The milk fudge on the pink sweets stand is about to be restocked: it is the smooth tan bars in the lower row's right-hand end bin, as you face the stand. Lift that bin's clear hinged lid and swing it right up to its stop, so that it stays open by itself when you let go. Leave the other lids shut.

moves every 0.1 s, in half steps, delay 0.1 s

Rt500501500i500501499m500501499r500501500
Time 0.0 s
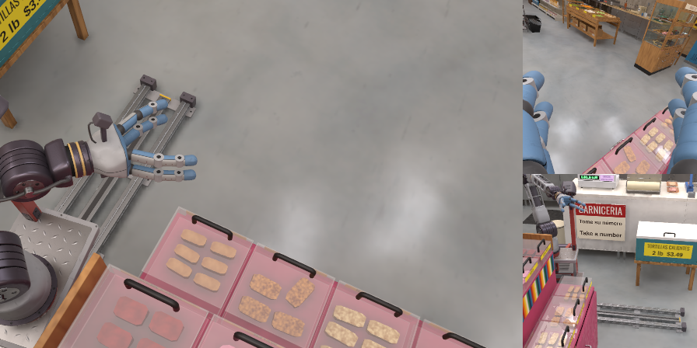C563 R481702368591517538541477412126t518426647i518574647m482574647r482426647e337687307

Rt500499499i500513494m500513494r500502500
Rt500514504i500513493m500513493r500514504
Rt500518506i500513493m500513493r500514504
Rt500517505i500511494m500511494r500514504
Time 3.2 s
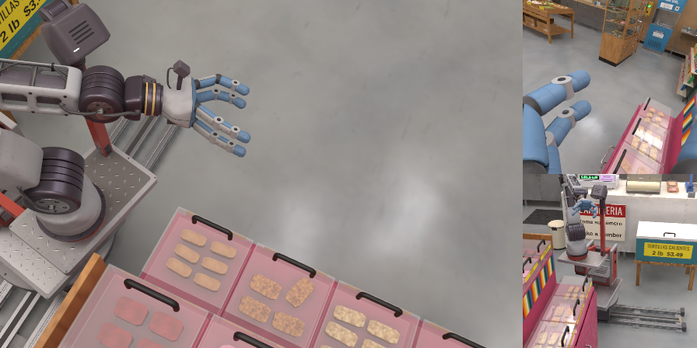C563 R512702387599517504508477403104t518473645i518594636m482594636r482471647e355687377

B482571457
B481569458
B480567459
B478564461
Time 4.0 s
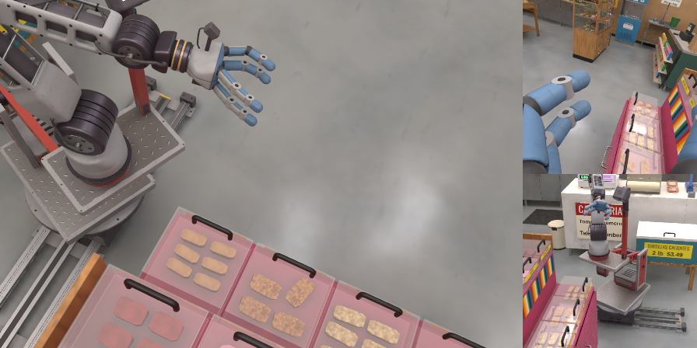C563 R522702402597517482486477404104t518473645i518594636m482594636r482471647e368687430

B480540473
B481535476
B483530479
B486525482
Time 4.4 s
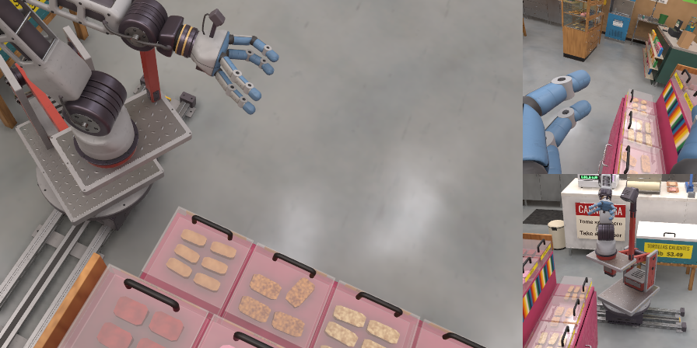C563 R523702409595517473477477405104t518473645i518594636m482594636r482471647e372687449

B489519486
B492513490
B495508494
hold
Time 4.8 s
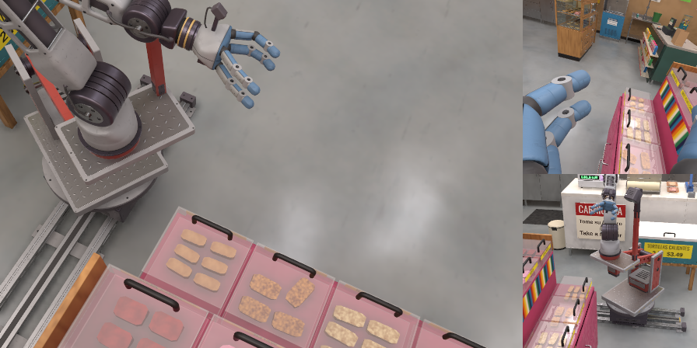C563 R523702411594517470474477406104t518473645i518594636m482594636r482471647e374687458

hold
hold
hold
hold
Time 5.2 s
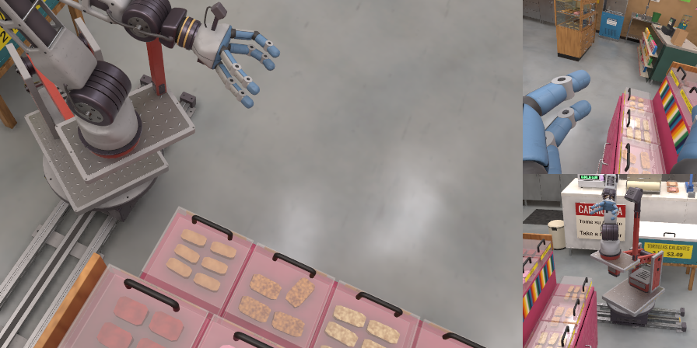C563 R523702411594517470474477406104t518473645i518594636m482594636r482471647e375687459

R500502500
R503508499497500505500
R509520496493498510500
R516534495487496516500
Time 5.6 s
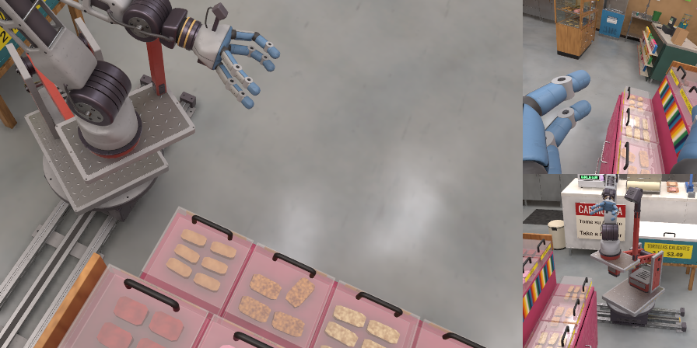C563 R523703411594518470474476406104t518473645i518594636m482594636r482471647e375686459

R520548493481496522500
R521560491477494531500
R524574488471490537500
R525586486468488542500
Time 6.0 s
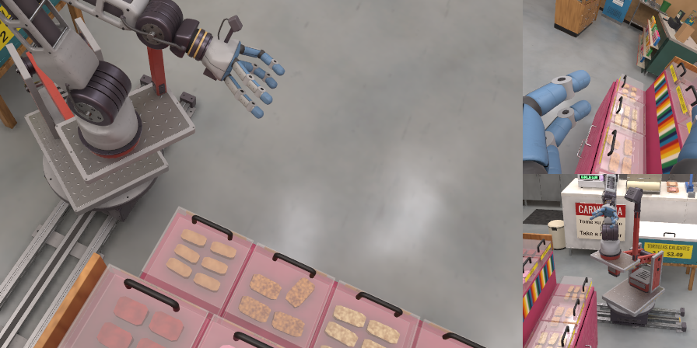C563 R528715409590531469484458411104t518473645i518594636m482594636r482471647e381683457

R524598485466484547500
R518608483461480552500
R515616481458476557500
R509622480458470561500
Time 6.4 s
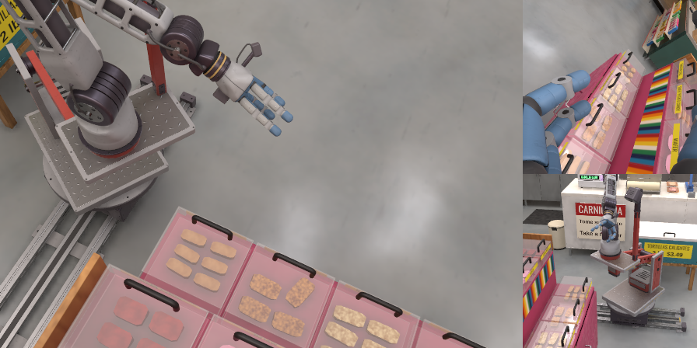C563 R532737405579553469515435426105t518473645i518594636m482594636r482471647e394677452

R501624478459466564500
R490626476460462567500
R484626475459458569500
R476622473462454571500
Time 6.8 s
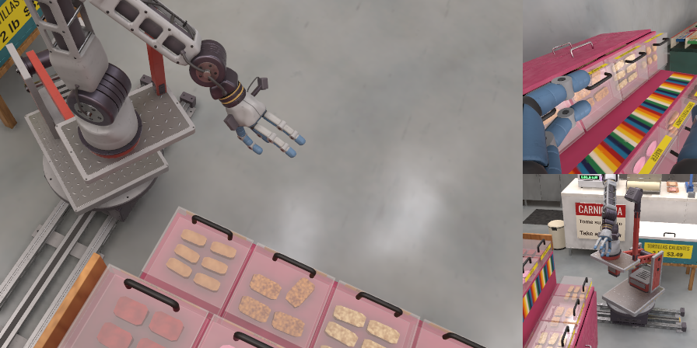C563 R531764400556576466563435458105t518473645i518594636m482594636r482471647e413673446

R469616472467450571500
R463610471469448570500
R461602472471446571500
R458594473476446571500
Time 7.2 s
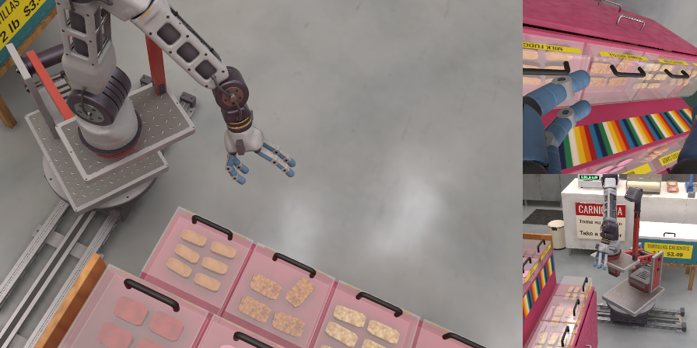C563 R523789394526588461596473501105t518473645i518594636m482594636r482471647e435673440

R458584473480446567500
R458576473484448564500
R458566473487450563500
R461558475489454558500
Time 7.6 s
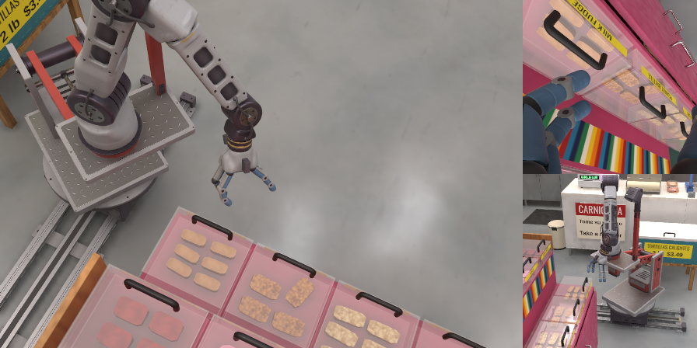C563 R514807387498588453589523539105t518473645i518594636m482594636r482471647e456677434

R465550477492458553500
R470544479494462549500
R474536481495466543500
R479530484498470538500
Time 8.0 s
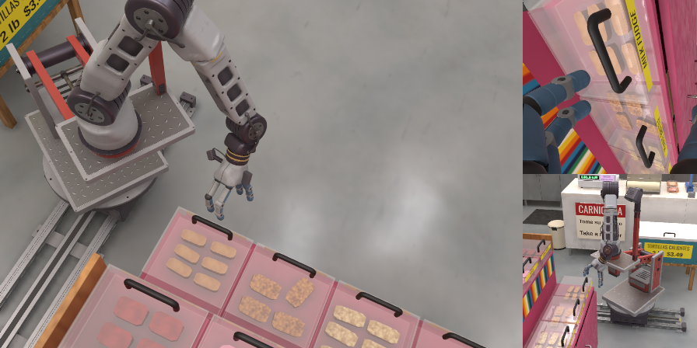C563 R506817382480581444558555560105t518473645i518594636m482594636r482471647e471684430

R482524486499476531500
R488518489498482524500
R490512493498486517500
R495506497500492509500
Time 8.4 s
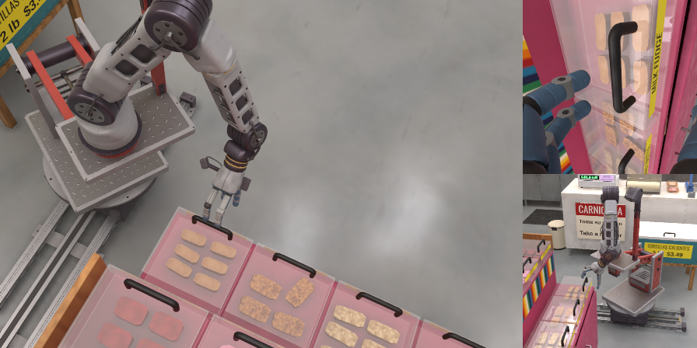C563 R503822379473575440534566567105t518473645i518594636m482594636r482471647e480689428

R496502498
hold
hold
hold
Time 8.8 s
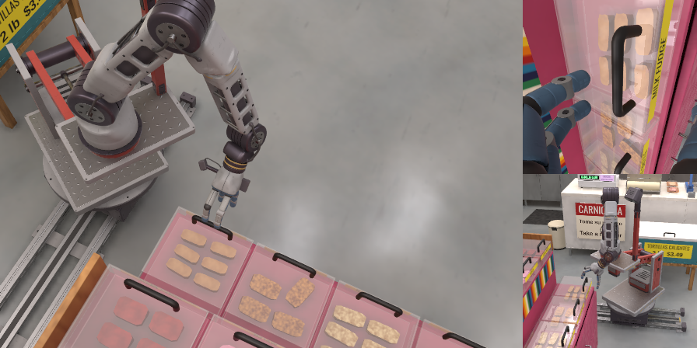C563 R502822379473575439531567568105t518473645i518594636m482594636r482471647e481690428

R496514491
R491528479503500499500
R485538469504500500500
R481540467505500498500
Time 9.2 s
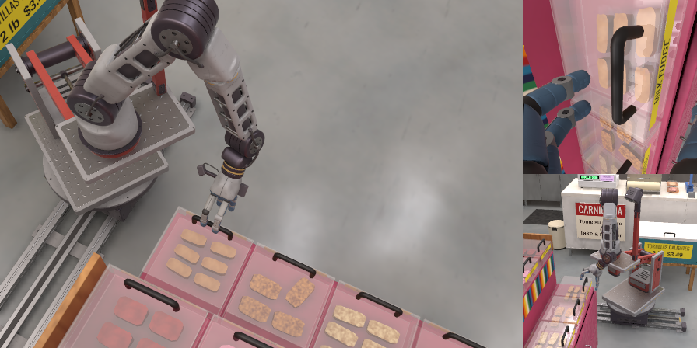C563 R501826376473575440531566569105t518473645i518594636m482594636r482471647e483691425

R484540471504500497500
R486534475504500497500
R491526479
R492518485503500499500
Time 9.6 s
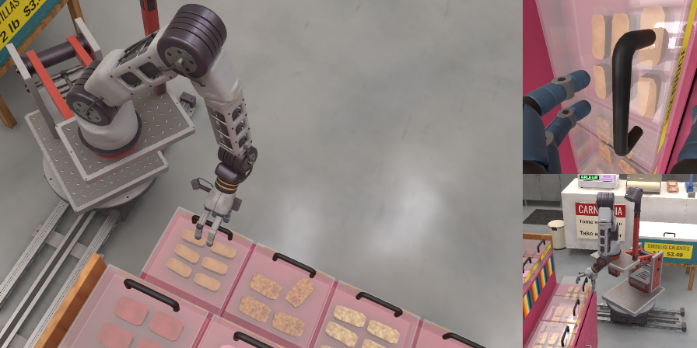C563 R498834370474577442532563570105t518473645i518594636m482594636r482471647e486696418

hold
R498502499
hold
hold
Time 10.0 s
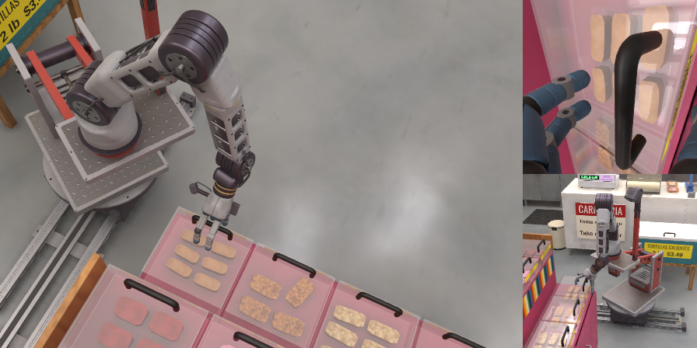C563 R497836368474578443532563571105t518473645i518594636m482594636r482471647e487697415

Rt500509500r500508500
Rt500513500r500511498
Rt500522492r500513497
Rt500523487r500513496
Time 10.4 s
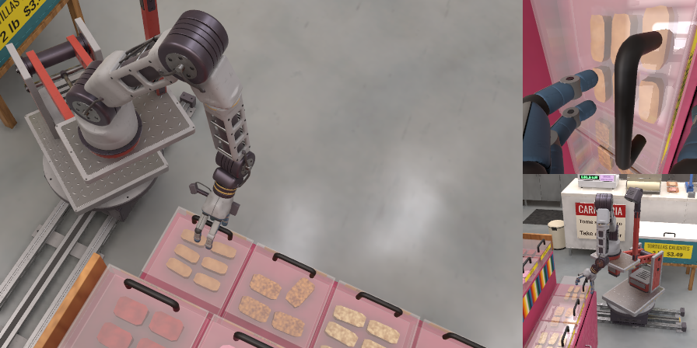C563 R497836368474578443532563571094t518484645i518594636m482594636r482479646e487697416

Rt500522485r500512495
Rt500519483r500512495
Rt500516483r500512495
Rt500513486r500511494
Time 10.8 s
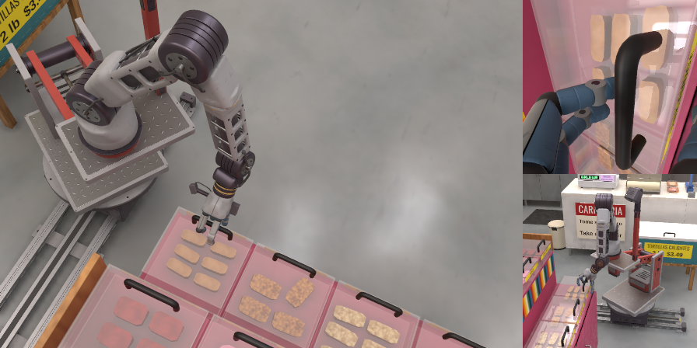C563 R497836368474578443532563571065t518513624i518594636m482594636r482494640e487697416

Rt500510491r500511493
Rt500509495r500511493
Rt500509493r500510492
Rt500509486r500510492
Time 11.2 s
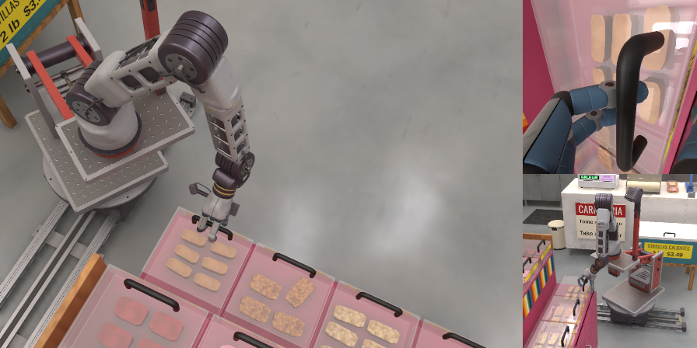C563 R497836368474578443532563571054t518524617i518594636m482594636r482507632e487697415

R502498501t500510480r500509492
R500492500r500509491
R499482497r500507492
R498464495503500499500r500505493
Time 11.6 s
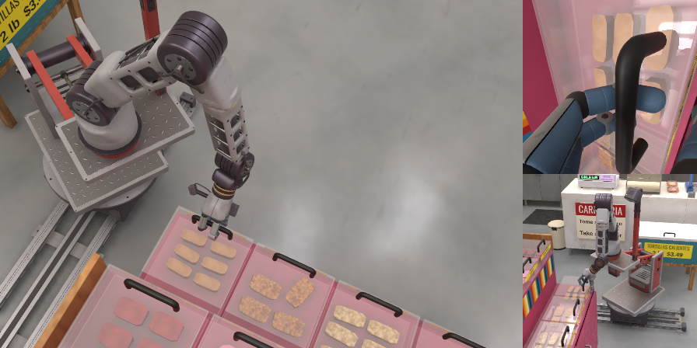C563 R496835367474578443532563571047t518531604i518594636m482594636r482518621e487697415

R497450489504500497500r500503494
R495444484506500497500r500502495
R495448484506502497500r500501495
R498464490r500500496
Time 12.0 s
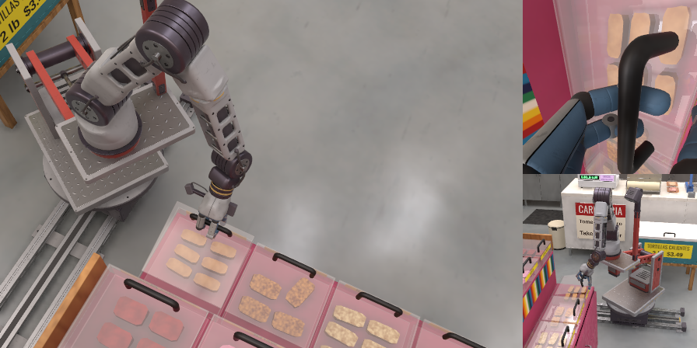C563 R495826364476580445533560573045t518532602i518594636m482594636r482522614e478690416

Rr500500496
Rr500500496
Rr500500496
Rt500503495r500497506
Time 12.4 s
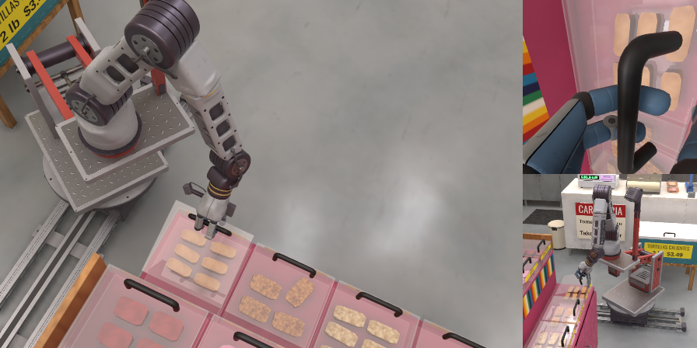C563 R494823363476581446533559574046t518532602i518594636m482594636r482522610e473688416

Rt500490521r500493509
Rt500489521r500493509
Rt500487521r500492509
Rt500487514r500492508
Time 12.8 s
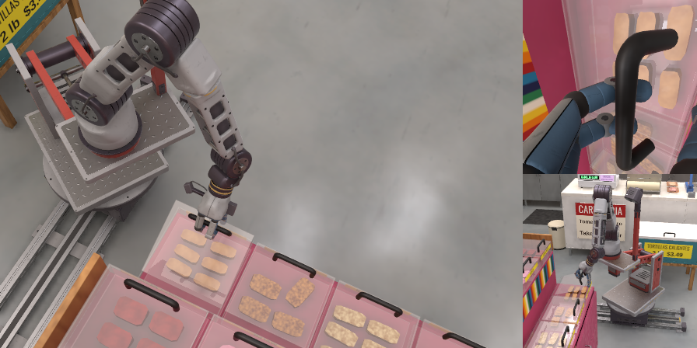C563 R495823363476581446533559574054t518524621i518594636m482594636r482516618e473688417

Rt500481518r500491508
Rt500479516r500491508
Rt500477514r500490507
Rt500475511r500490507
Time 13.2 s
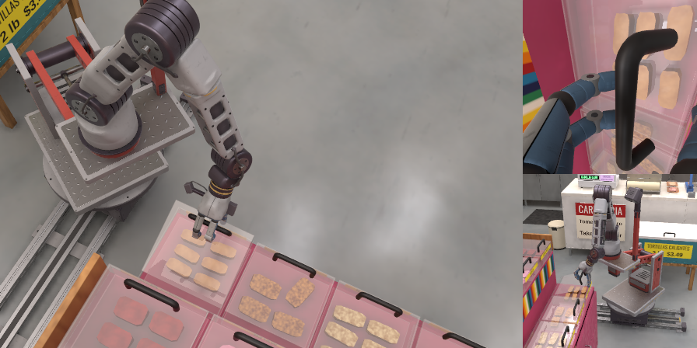C563 R495823363476581446533559574077t519501642i518594636m482594636r482506629e473688417

Rt500473509r500490507
Rt500472506r500489506
Rt500475502r500489506
Rt500478499r500488505
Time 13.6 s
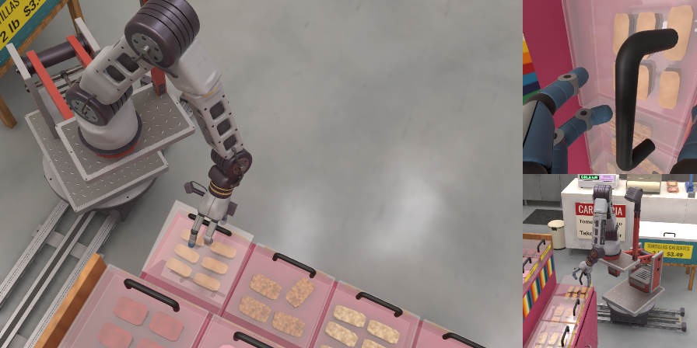C563 R495823363476581446533559574112t519466654i518594636m482594636r482493637e473688417

R500498500497500501500t500478497r500488504
R502486505487500507500t500478496r500488504
R503474511473500513500t500483496r500487503
R505458512461500518500t500488497r500487503
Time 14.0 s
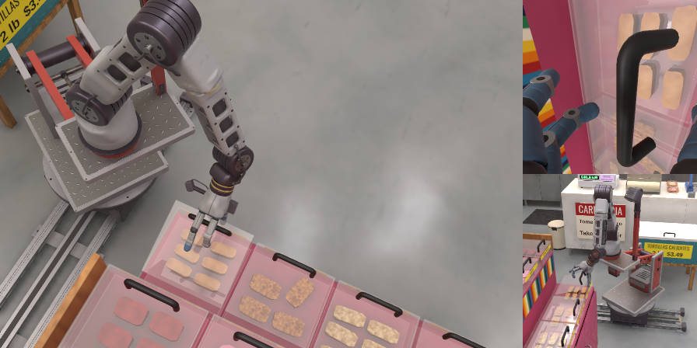C563 R495821364473576441532565570126t519438650i518594636m482594636r482478642e474688418

R503446506455498521500t500491497r500487502
R502432501457498520500r500487502
R498422492460500519500r500487501
R492412477465500515500i500499501r500489501
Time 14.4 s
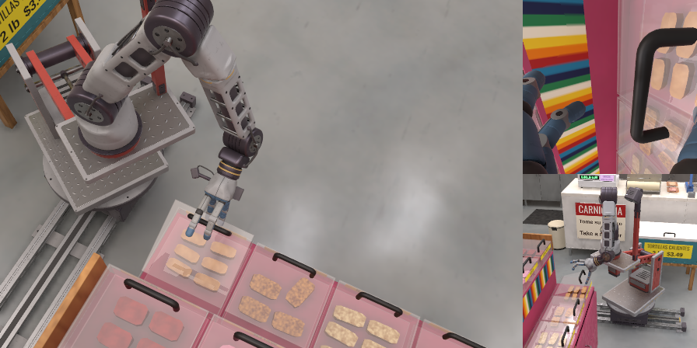C563 R495807365465551421521586547126t519427647i518595634m482595635r482462645e480690425

R485410465473500513500i500497503m500497503r500492501
R477410449479500509500i500496504m500496504r500494501
R474416438483500507500i500494505m500495504r500495501
R471426435486500506500i500492505m500493505r500495501
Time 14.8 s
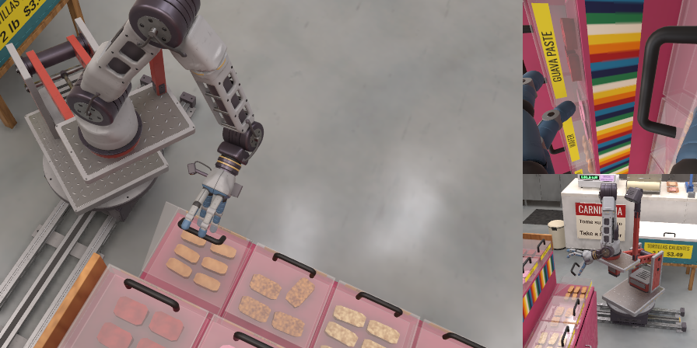C563 R492788357462533414514594530126t519426646i518596635m482595635r482452647e474686427

R471438432488500505500i500499500m500499501r500495501
R470452429491500504500
R468462428494500503500
R469474431495500502500
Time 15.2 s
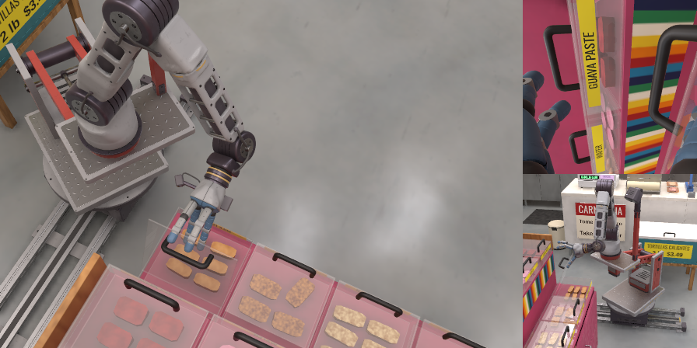C563 R485775342460526412511597524126t519426647i518595635m482595635r482447648e463682423

R470482437495500502500
R476490444m500505496r500495500
R478496452496500503500i500498502
R483498464i500497502r500495500
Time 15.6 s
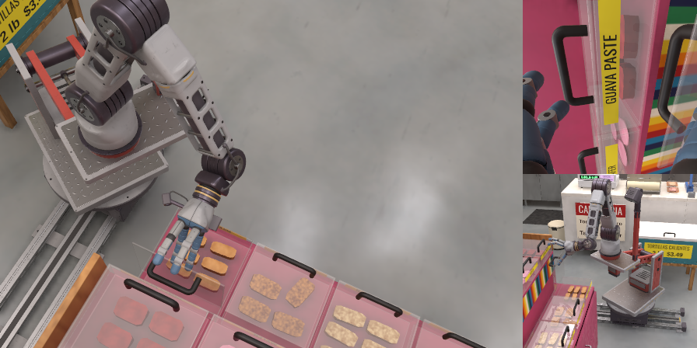C563 R479771329460523412510597521126t519426646i518596634m482598634r482444648e459681418

R489502474i500495504m500503497r500496500
R494502486i500494504m500501499r500496500
Ri500490506r500496500
Ri500490507m500505496r500496500
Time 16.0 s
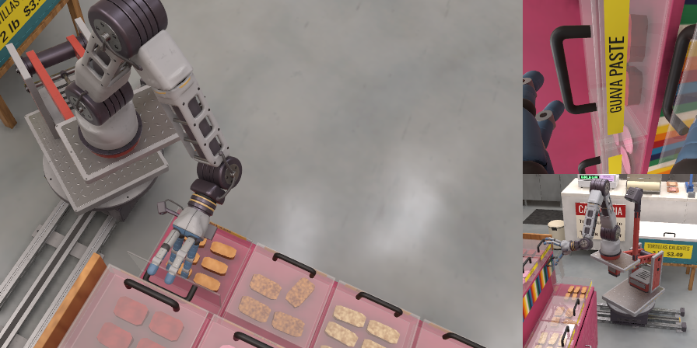C563 R477771325459524412509597522126t519426646i518597633m482600632r482439648e458681416

Ri500487508r500496500
R498500499i500489507r500496500
R508498515501498498500r500496499
R517496536506498497500i500491506r500496499
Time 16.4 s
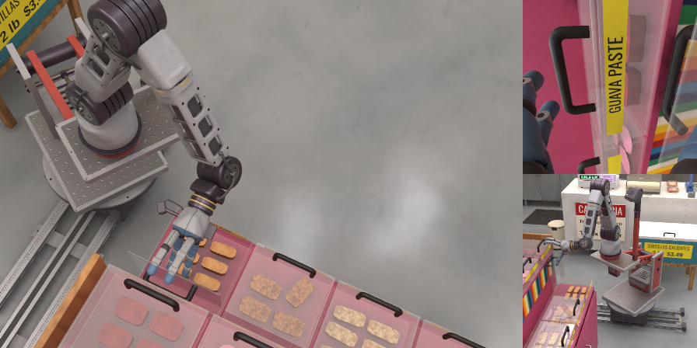C563 R477772325459525412510597523126t519426646i518595634m482604628r482433648e458681416

R526492562515500492500i500495504r500496499
R535488578522500489500i500503499r500497500
R539478584524500488500i500506497r500497500
R539476580526500489500i500505496r500497499
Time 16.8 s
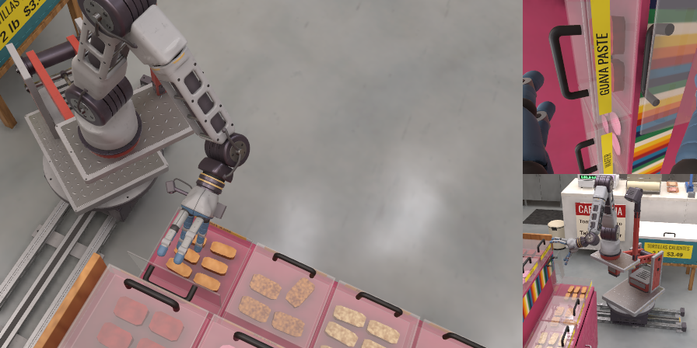C563 R483770339462538416516593534126t519426647i518590639m482604628r482429647e453678424

R534474568524500490500
R524478552518500492500
R513488530r500499500
hold
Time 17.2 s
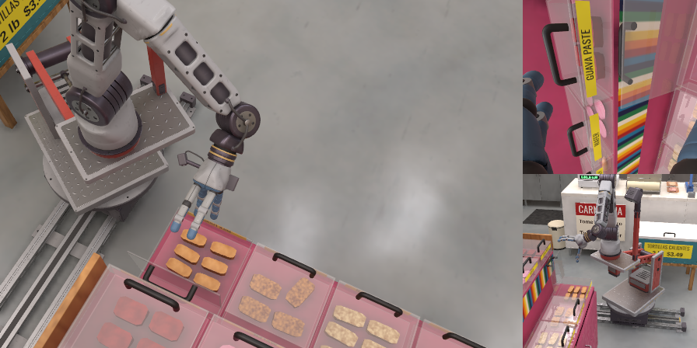C563 R490765352465553422522585548126t519426646i518593636m482604628r482426646e445675433

R500500500i500501500
hold
hold
hold
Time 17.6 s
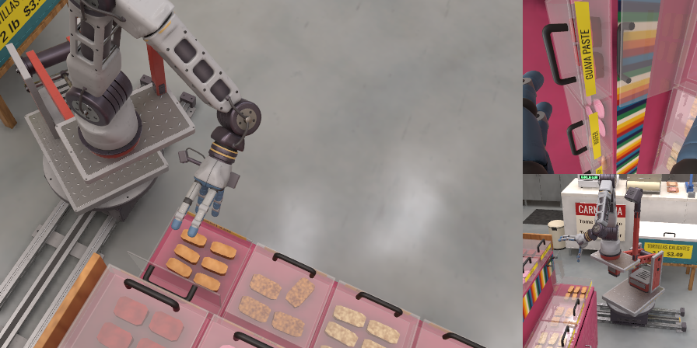C563 R490765353465553423522585548126t519426646i518595635m482604628r482426646e444675434

hold
hold
hold
hold
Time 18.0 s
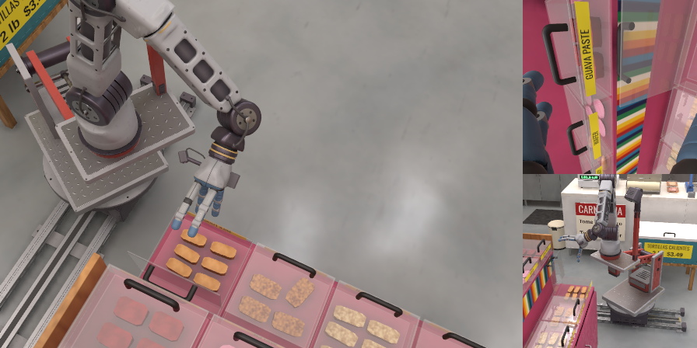C563 R490765353465553423522585548126t519426646i518595636m482604628r482426646e444675434

hold
hold
hold
hold
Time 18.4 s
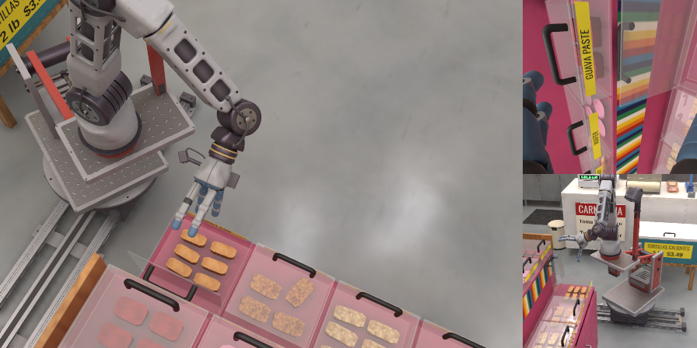C563 R490765353465553423522585548126t519426646i518595636m482604628r482426646e444675434

hold
hold
hold
hold
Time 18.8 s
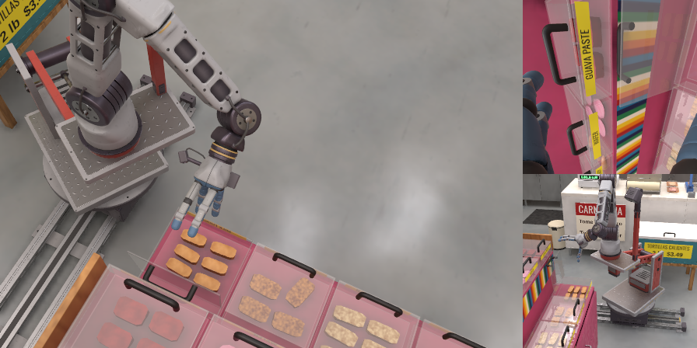C563 R490765353465553423522585548126t519426646i518595636m482604628r482426646e444675434

done
